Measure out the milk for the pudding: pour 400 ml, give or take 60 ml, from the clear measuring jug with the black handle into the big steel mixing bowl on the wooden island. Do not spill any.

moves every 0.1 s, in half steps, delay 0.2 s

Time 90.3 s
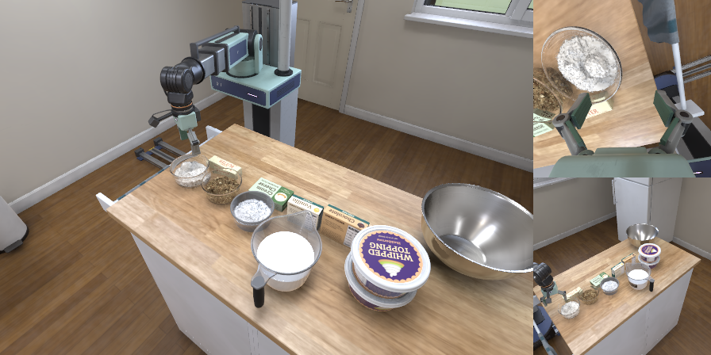C542 R437648452499600498447502585096e443594477

hold
R500496498
R502490492498500498500
R507476482496500494500
R511460470492500488500
R513442452487500478500
R518428432479500469500
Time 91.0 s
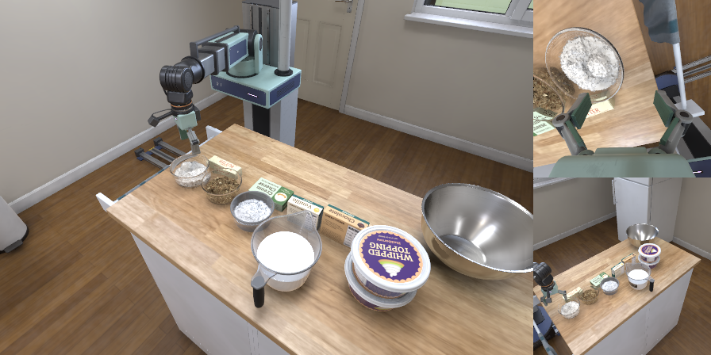C542 R437646451500600497447503585096e443593477

R522420415473504457500
R527416401469510449500
R525424397476528441500
R523432399484548436500
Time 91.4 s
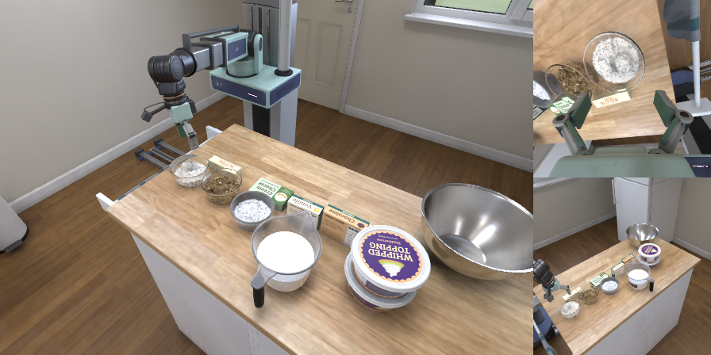C542 R440636441515598487449519584096e438585472

R521446405498564432500
R519456410510574430500
R516466414522576429500
R514472416528574429500
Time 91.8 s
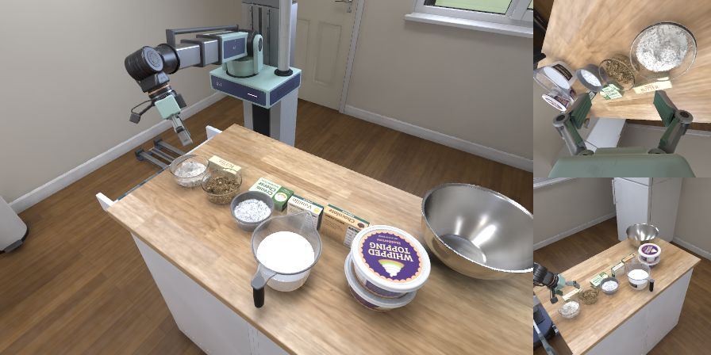C542 R444625425542586471478540589096e428581465

R512478420536572429500
R512482422542570429500
R512486424548568429500
R510488426552568431500
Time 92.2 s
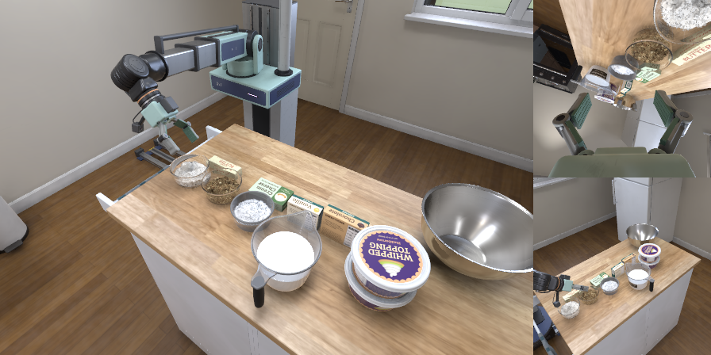C542 R447620411558571461531526592096e422584457

R510492428558566434500
R510496428564564438460
R510498428568562442460
R508498428572560446460
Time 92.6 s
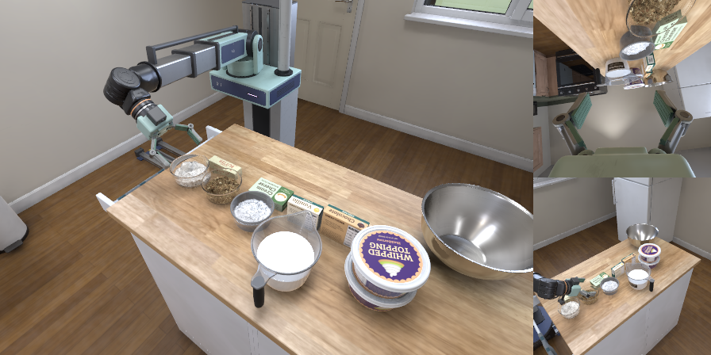C542 R448618399567559455565482574096e418588448

R508498430573560448460
R508500430575560448480
R510502430575560448500
R510502430575560448500
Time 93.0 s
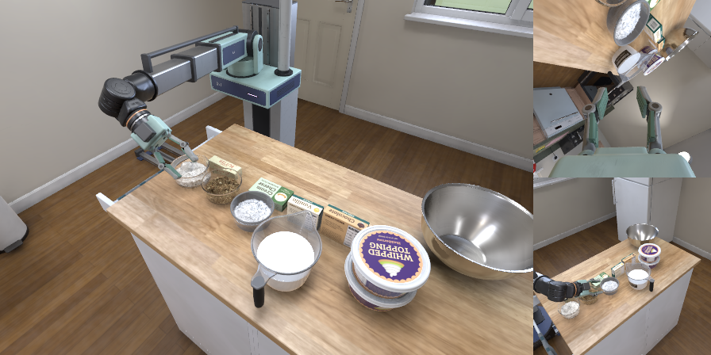C542 R450617388569555454571439534041e418589438

R510502430575560448500
R510504428575560448500
R512506428575560448500
R516506426575560450500
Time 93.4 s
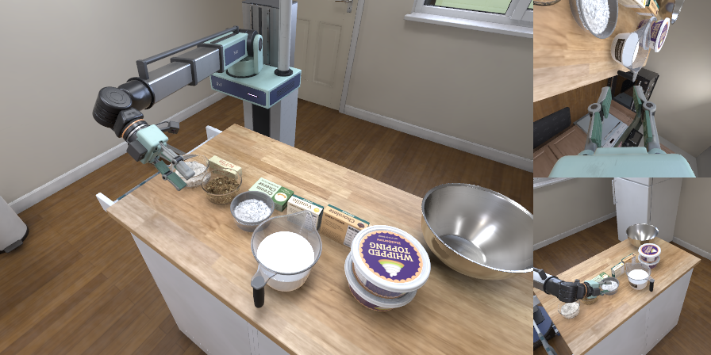C542 R452617377570555454553417481036e419589427

R518506426575560450500
R520508425575560450500
R524514423575560448500
R530518421573560448500
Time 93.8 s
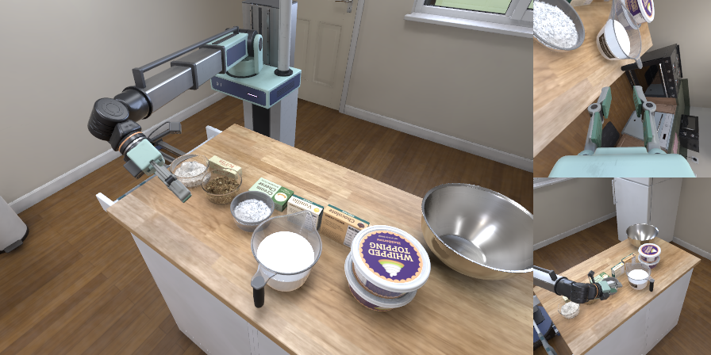C542 R454618365570555454516426435036e421590415

R540524423571558450500
R546532429567556454500
R552540441561548460500
R555544452551542465500
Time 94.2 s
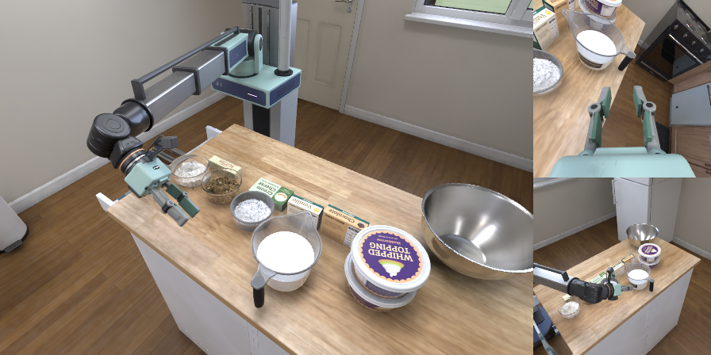C542 R459621352570554454473460412036e425592403

R553542459537530475500
R547536467
R539530473
R529522481
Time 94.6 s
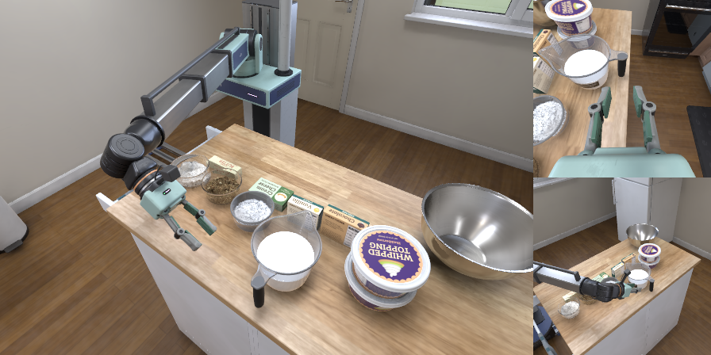C542 R466627344570555454449492414036e432598395

R516514488
R508506494500500500500
hold
hold
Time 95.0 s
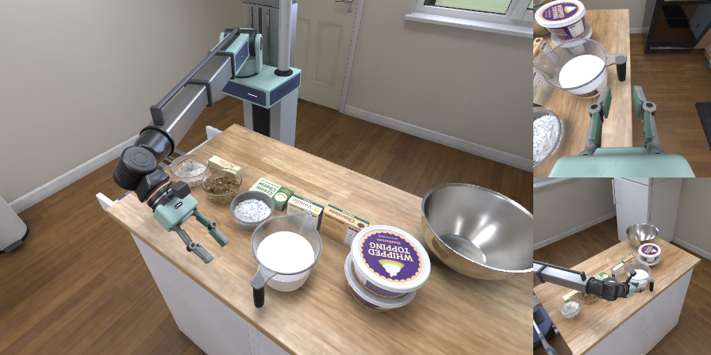C542 R472632340569555453444500417036e437602391

hold
R504504498
R510510494
R520520489
R533532481
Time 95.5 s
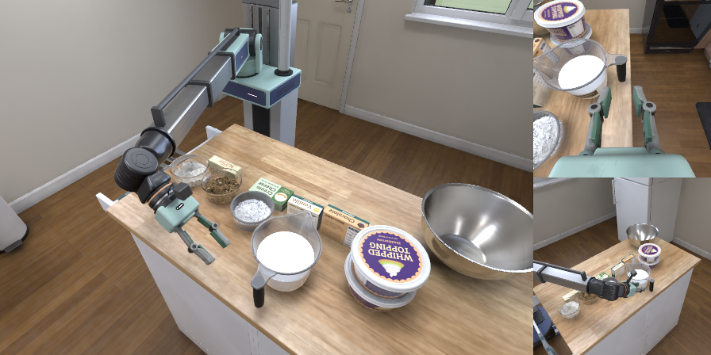C542 R473632340569555453444500417036e437602391

R543542475502502500500
R551550469
R553552467
R555550466
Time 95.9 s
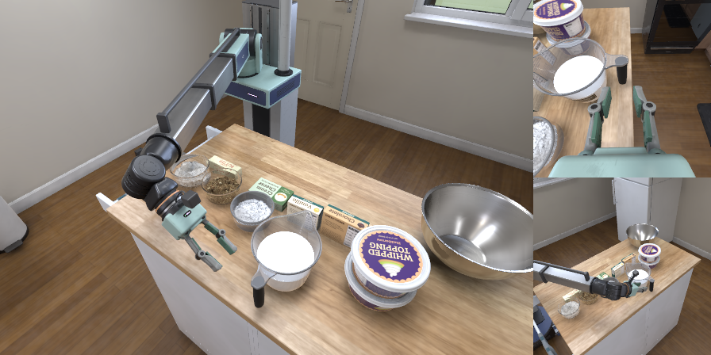C542 R477636337569555453444500417036e441606388

R553546465
R549542467
R543536471
R539530475
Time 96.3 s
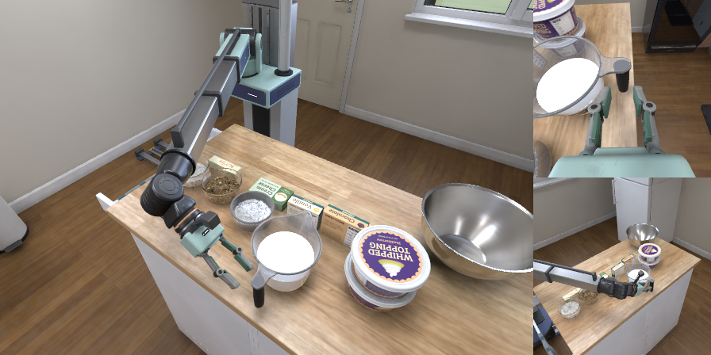C542 R485643332569555453444501417036e449613383

R531522479
R522518483
R516514488
R510510492
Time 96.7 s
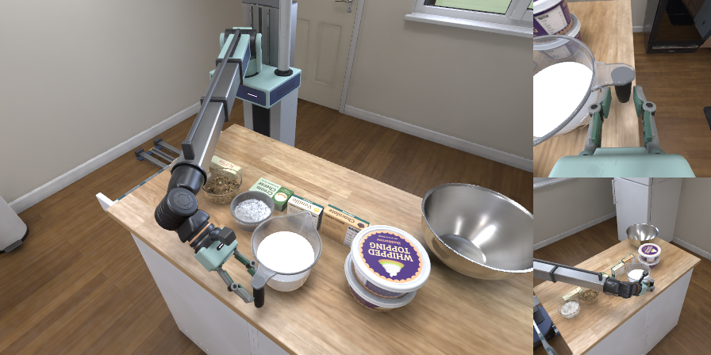C542 R492649328569555453444500417036e455617379

R506506496
hold
R502500500500500500464
hold
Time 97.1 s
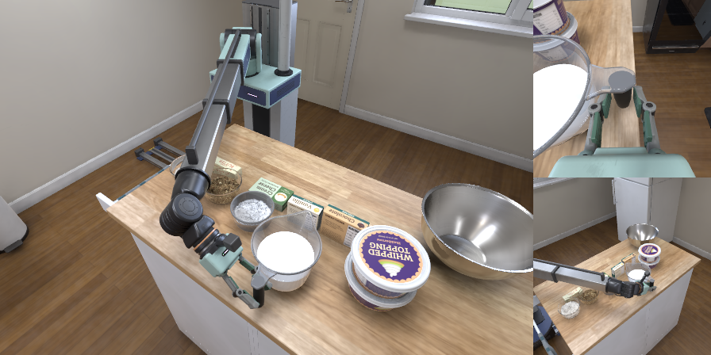C542 R495651326569555453444500417036e457619377

hold
hold
hold
hold
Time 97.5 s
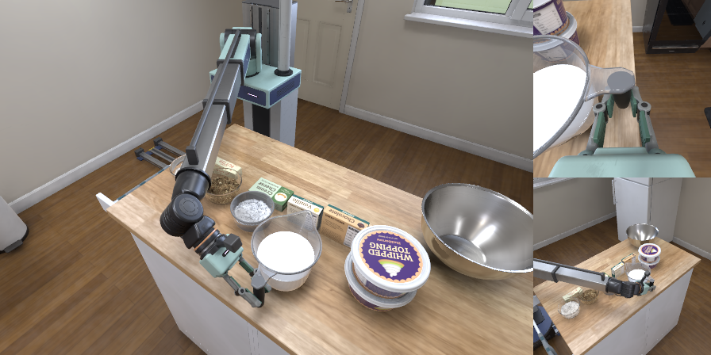C542 R495651325569555453443500417025e457619377

R500496502
R500488502
R500474502
R500458500
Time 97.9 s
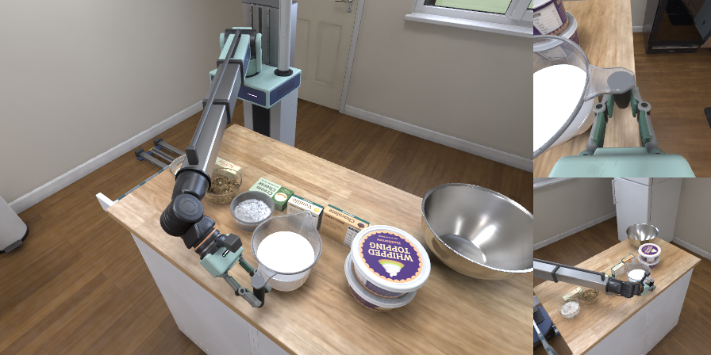C542 R495651325569555453443500418025e457619377

R500438500
R500422502
R498404504506500492500
R498398504508500492500
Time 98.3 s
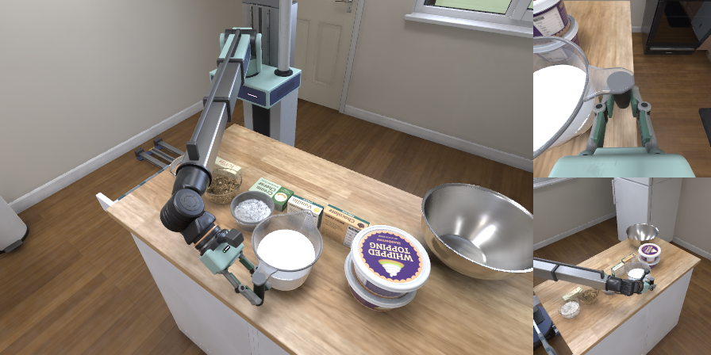C542 R495647325568556452444497417025e458615378

R498396502
R500398500
R500410502
R500422502
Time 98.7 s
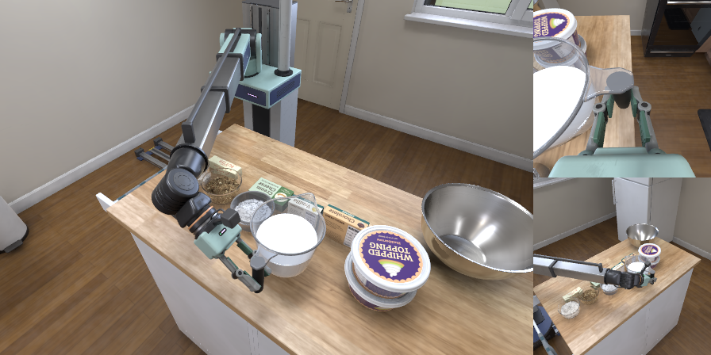C542 R495633325569555453444499417025e457602378

R500442502
R500458502
hold
hold
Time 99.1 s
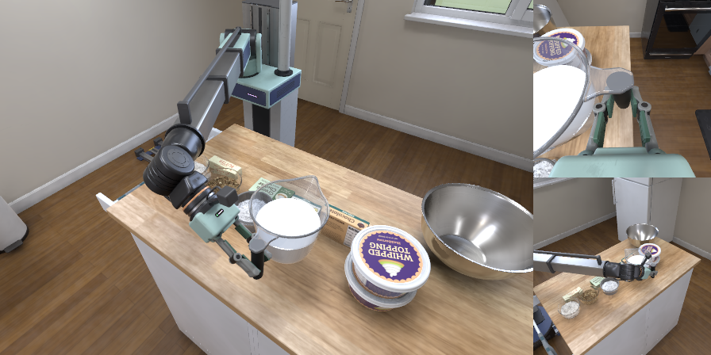C542 R495620325568555453444499417025e458591377

hold
hold
R498494502506500494500
R500492502
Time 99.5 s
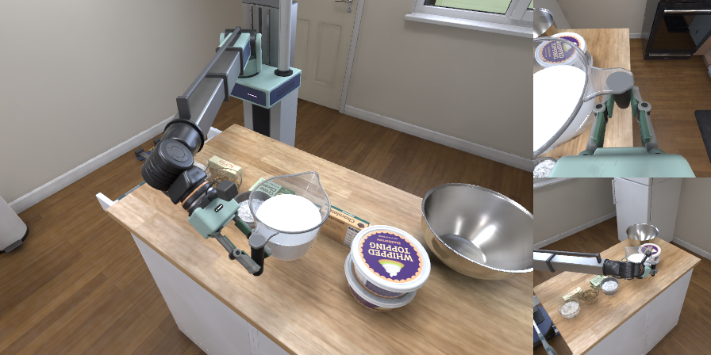C542 R495618325568555453444499417025e458589377

R504490502
R512486500506500494500
R524480499506502494500
R538476495
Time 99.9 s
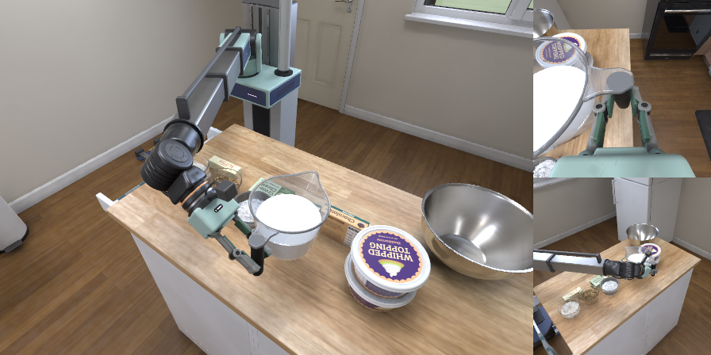C542 R495618325569555453444500417025e457589377

R558470494506504494500
R576468492506506496500
R598472491506512496500
R614478489504516496500
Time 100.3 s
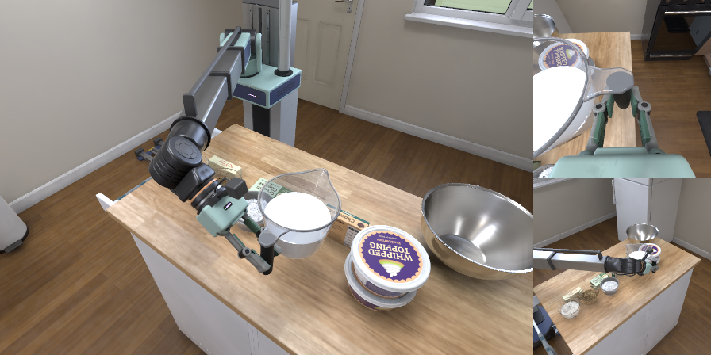C542 R500615324569555452443500418026e462587376

R624486489504522496500
R626488492504524496500
R624486495502526498500
R622480499498524502500
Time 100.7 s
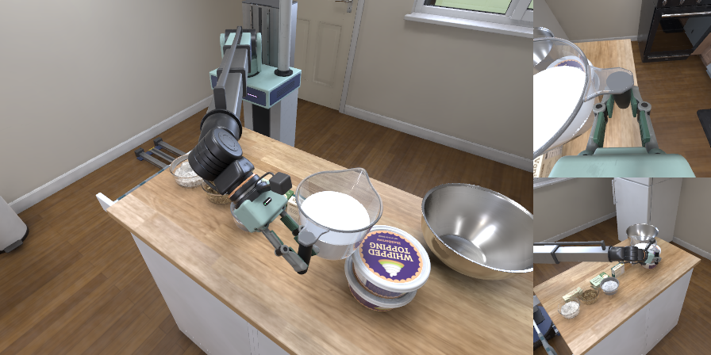C542 R517612322564555447436500423026e480584377

R620476503494524506500
R618472505492520508500
R616470505490518510500
R610470503492514510500
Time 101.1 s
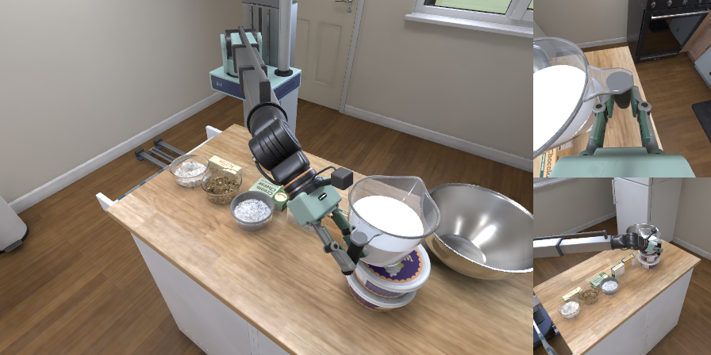C542 R535611321555556438427497431026e503582382

R602472501494512508500
R590478499496508504500
R574482498498506500500
R560488498
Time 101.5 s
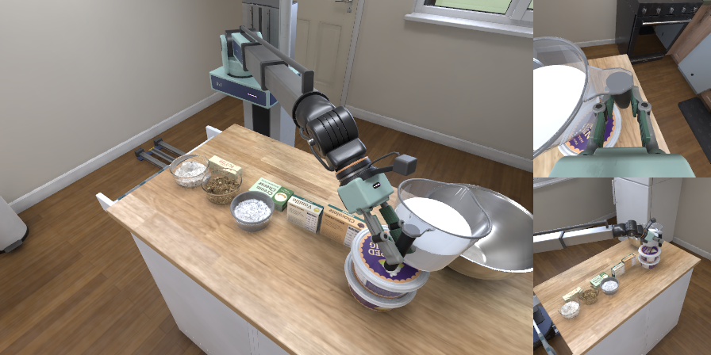C542 R556607321543556429421484441026e526579386

R544490499
R528492499502500494500
R514494500
R504494502500500494500
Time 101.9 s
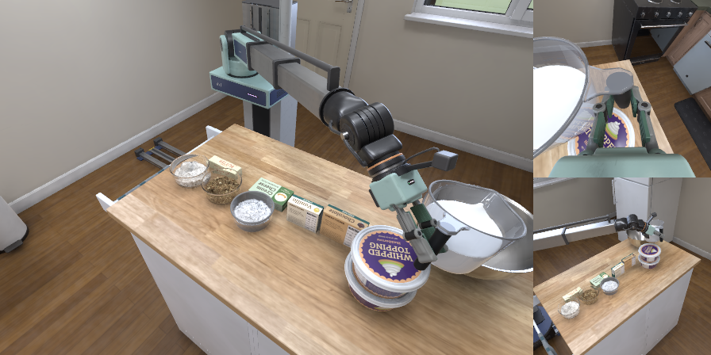C542 R566606321539555426420481443026e537578386

hold
R500494504
hold
hold
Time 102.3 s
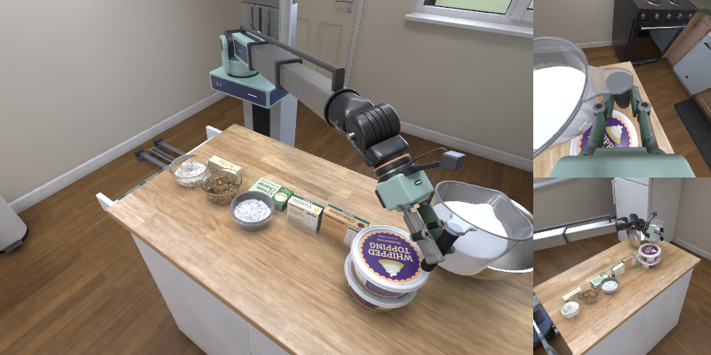C542 R569606320539554426420480443026e539578386

hold
hold
R498490504
hold
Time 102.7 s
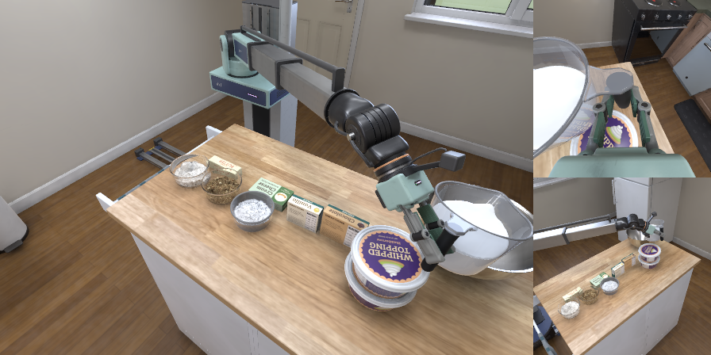C542 R569606320539554426420480443026e539578386

hold
hold
R500494504
hold
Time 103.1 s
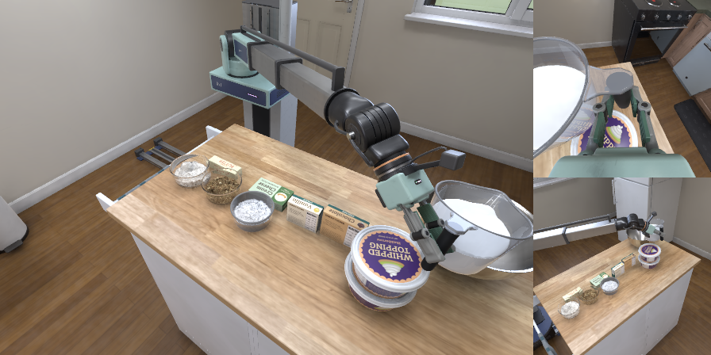C542 R569605320539554426420480443026e539578386

hold
hold
hold
hold
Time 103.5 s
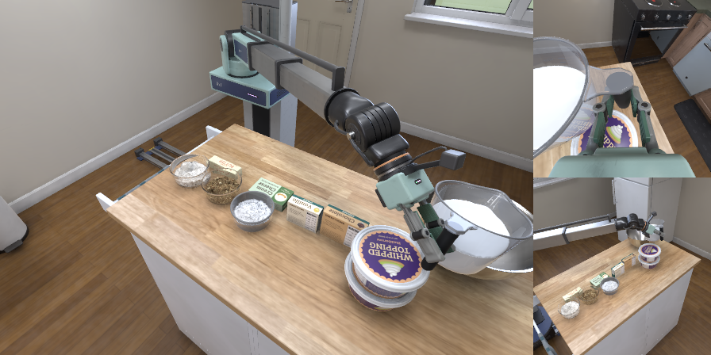C542 R569605320539554426420480443026e539578387

hold
hold
hold
hold
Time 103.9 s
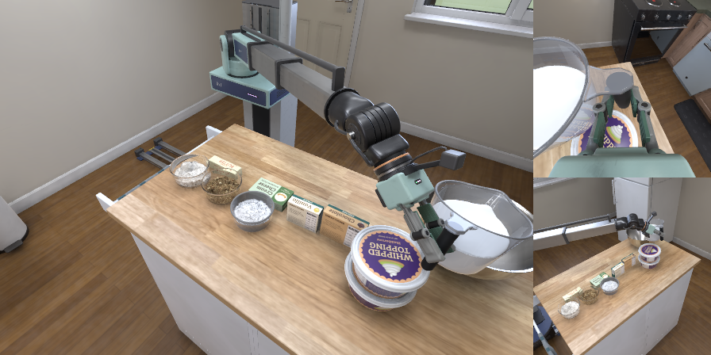C542 R569606320539554426420480443026e539578387

hold
hold
R498484504498500500500
R498474504494500508500
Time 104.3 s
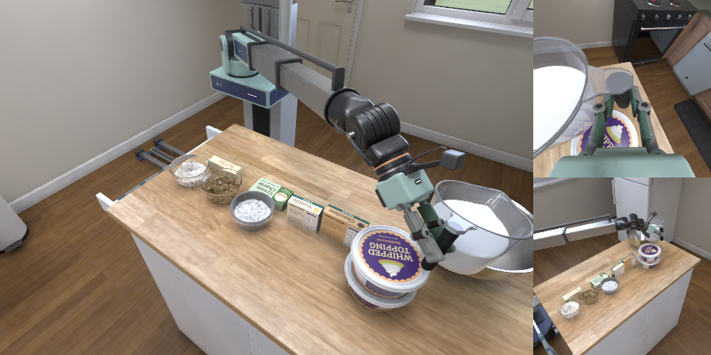C542 R569606320539554426420480443026e539578387

R500466506490500512500
R502464506490500514500
R504468506490500512500
R504470506490500512500
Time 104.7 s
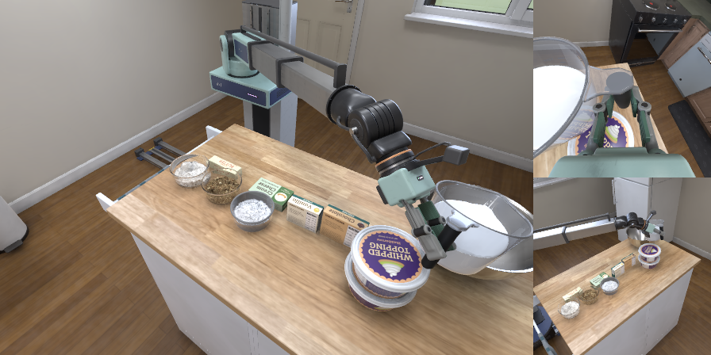C542 R569603320536553424421473444026e540576388

R504474506492500510500
R504474506492500508500
R504476506494500506500
R504478508494500506500
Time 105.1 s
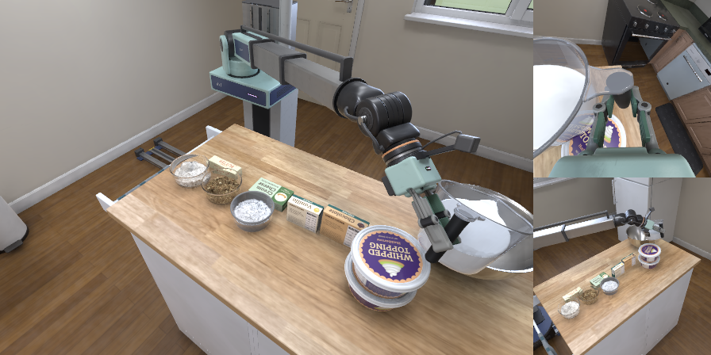C542 R569599321531551420425462447026e544574390

R504480508496500506500
R506482508496500504500
R506482506496498504500
R504484506498500502500
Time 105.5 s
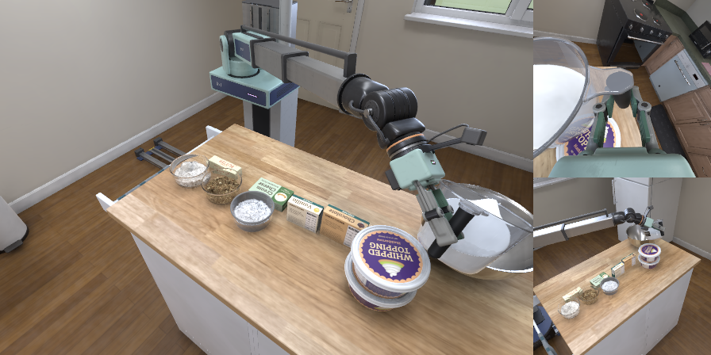C542 R570597322527549417427454449026e546573392

R502484506498500502500
R502486506498500502500
R504486506498500502500
R504488506498500502500
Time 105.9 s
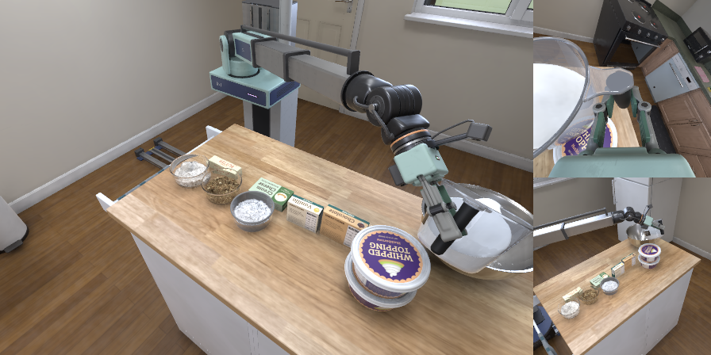C542 R571595322526548416430450450026e548572393

R504488506498500502500
R504488506498500502500
R504488506498500500500
R504488506498500500500
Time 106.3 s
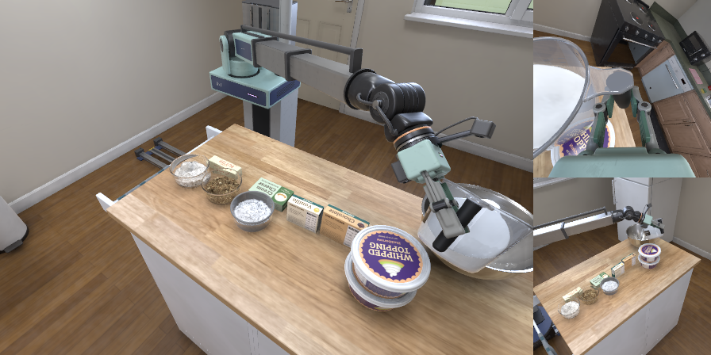C542 R572594323523546415432445452026e550572394

R504488506498500500500
R504488506498500502500
R504488506498500502500
R504490508498500502500
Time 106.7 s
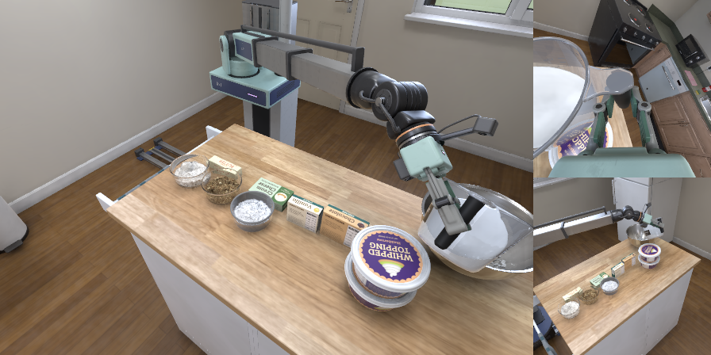C542 R572593323522545414433443453026e551571395

R504490506498500500500
R504490506498500500500
R504490506498500502500
R504492506
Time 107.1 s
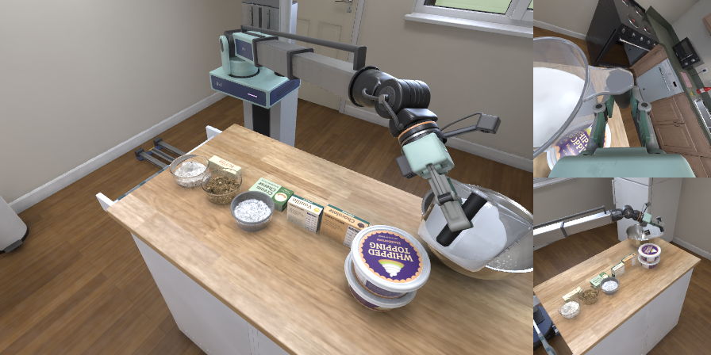C542 R573592324521544412435439454026e552571397

R504492506498500502500
R504492506
R504492506498500500500
R504492506500500500500
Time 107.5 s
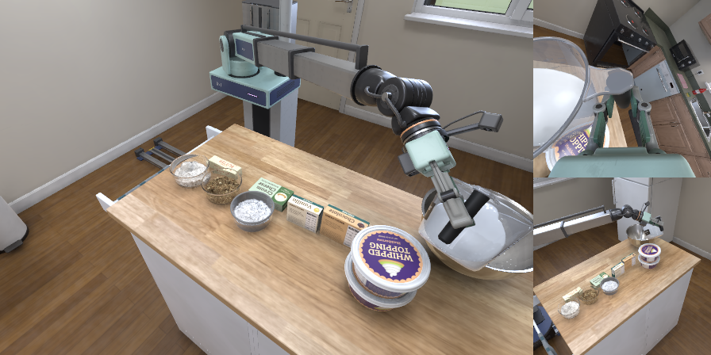C542 R574591324520543412437436455026e553571397

R502492504498500500500
R502492504
R502492504498500500500
hold
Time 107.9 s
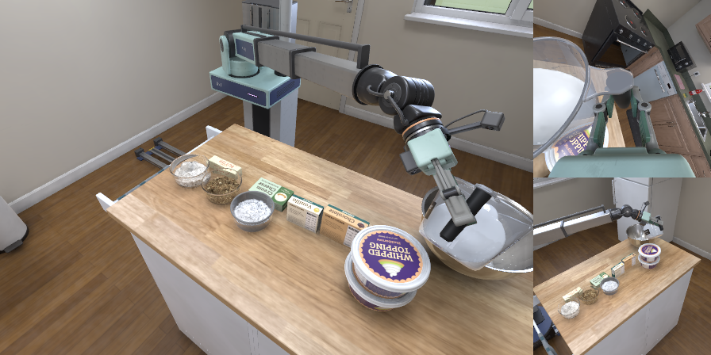C542 R574591325519542411438435456026e554571398

R502492504500500500500
R502494504500500500500
R502494504
R502494504500500500500
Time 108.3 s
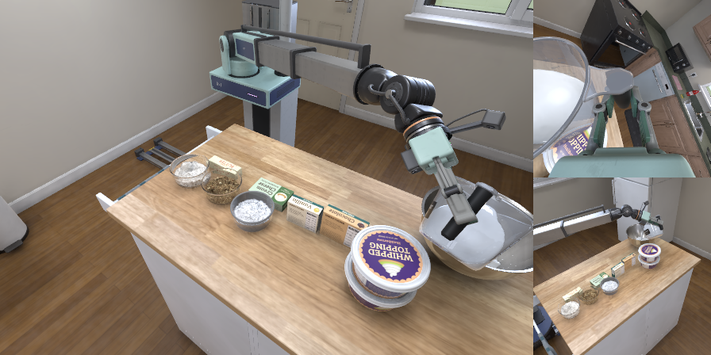C542 R575590325518541410439433457026e555571399

hold
hold
hold
R502496502500500498500
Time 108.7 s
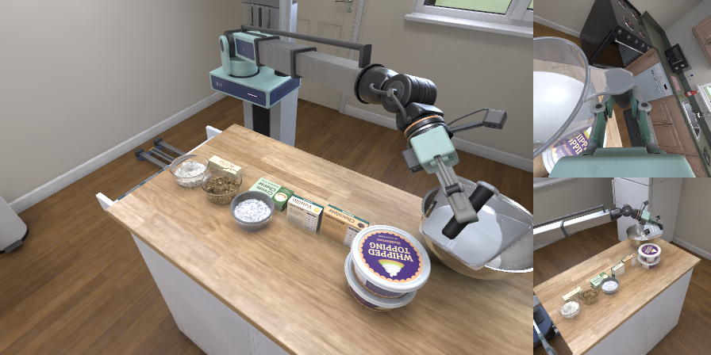C542 R575590325517540410440432458026e556571399

hold
hold
hold
R498498502
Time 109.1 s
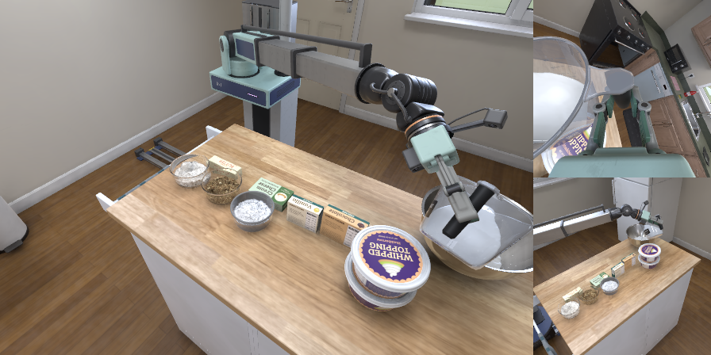C542 R575589325517540410440432458026e556571399

R496500500504500494500
R492502498506500490500
R488506494510500486500
R484510492512500482500
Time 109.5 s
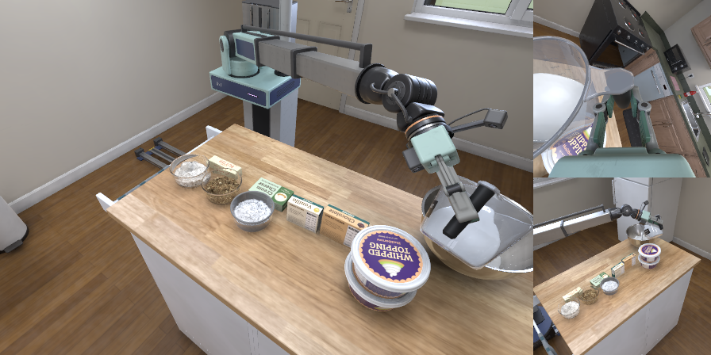C542 R575590325517540410440432458025e556571399

R482514489515500478500
R480520489517500474500
R480524489517500472500
R482528490519500473500
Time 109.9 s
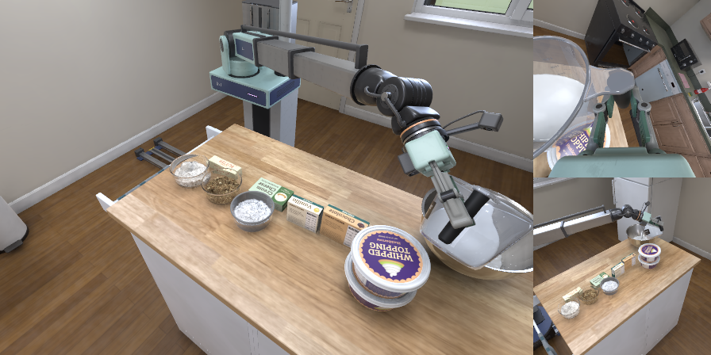C542 R574591324520543412436438455025e552571397

R484530492519500471500
R484532492521500471500
R488534494521500469500
R492534496523500469500
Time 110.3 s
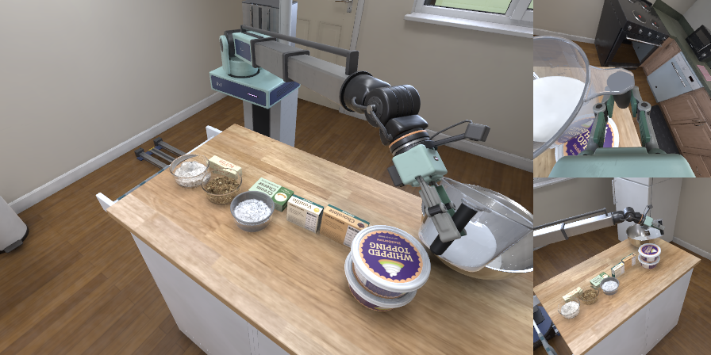C542 R570596322528549417428454449025e546573392

R494536498523500469500
R496538500523500469500
R500538504521500469500
R504540504521500469500
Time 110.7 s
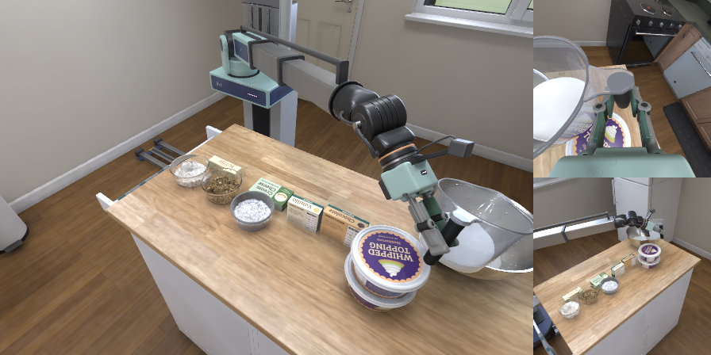C542 R569602321536553423422472444025e541576388

R506534506519500473500
R504528506517500476500
R504520506512500482500
R502516504510500486500
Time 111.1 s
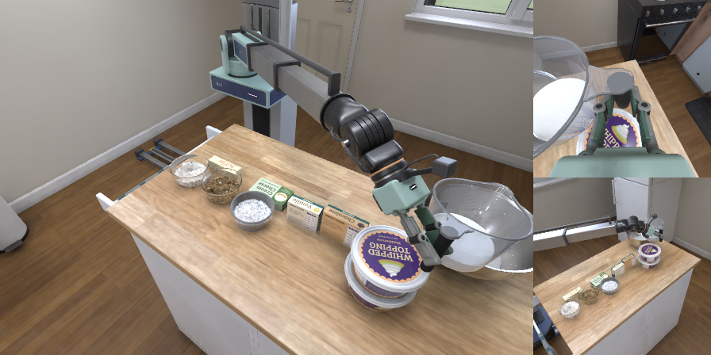C542 R569609321545555429419491442025e537581385

R502510504506500488500
R502506504
R502502504504500494500
hold
